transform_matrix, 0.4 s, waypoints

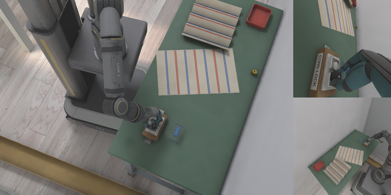R 333 -310 51, 28 -30 -91, 73 68 0, 8, tips 13 24 105, 13 53 106, 5 37 62. Base. Camera 380 -620 1150, -9 34 -94, 96 27 1
matrix: -0.623 0.731 0.280 0.333 0.668 0.683 -0.297 -0.310 -0.408 0.002 -0.913 0.051; gripper: 0.008; thumb: 0.013 0.024 0.105; index: 0.013 0.053 0.106; middle: 0.005 0.037 0.062
base: 0.000 0.000 0.000

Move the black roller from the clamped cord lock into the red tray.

matrix: -0.623 0.730 0.280 0.337 0.667 0.683 -0.297 -0.303 -0.409 0.002 -0.913 0.082; gripper: 0.000; thumb: 0.014 0.036 0.101; index: 0.015 0.039 0.101; middle: 0.005 0.037 0.059
